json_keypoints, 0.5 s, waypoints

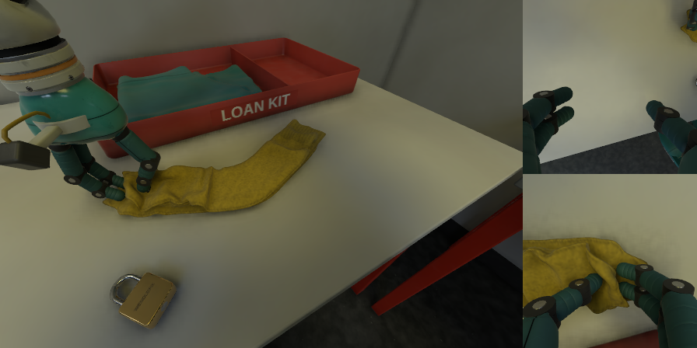R 447 -40 819, -2 -5 -100, 57 82 -6, 15, tips 0 -17 145, 12 15 146, -12 15 147. L 425 219 987, 15 -10 -98, -52 -85 1, 78, tips 0 48 146, 12 -47 147, -12 -47 147. Base. Head -40 45. Camera 170 -52 1046, 54 -46 -71, -64 -77 0
{"right": {"points": [450.1, -33.7, 939.1, 437.5, -54.2, 820.2, 457.1, -25.7, 818.3], "thumb": [0.0, -16.8, 145.3], "index": [11.5, 15.1, 146.2], "middle": [-11.5, 14.9, 146.5]}, "left": {"points": [407.1, 231.1, 1105.3, 399.0, 177.3, 987.6, 450.4, 260.8, 986.8], "thumb": [0.0, 48.2, 145.6], "index": [11.5, -47.3, 146.9], "middle": [-11.5, -46.8, 146.6]}, "base": [0.0, 0.0, 0.000], "head": [-0.699, 0.786]}

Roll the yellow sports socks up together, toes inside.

{"right": {"points": [452.7, -28.9, 938.6, 434.0, -58.3, 820.4, 465.8, -12.0, 817.2], "thumb": [0.0, -30.5, 145.5], "index": [11.5, 23.2, 146.1], "middle": [-11.5, 23.4, 146.3]}, "left": {"points": [408.4, 230.5, 1105.2, 398.7, 177.2, 987.4, 450.7, 260.8, 986.4], "thumb": [0.0, 47.7, 145.6], "index": [11.5, -47.0, 146.9], "middle": [-11.5, -46.7, 146.6]}, "base": [-0.4, -0.4, -0.001]}
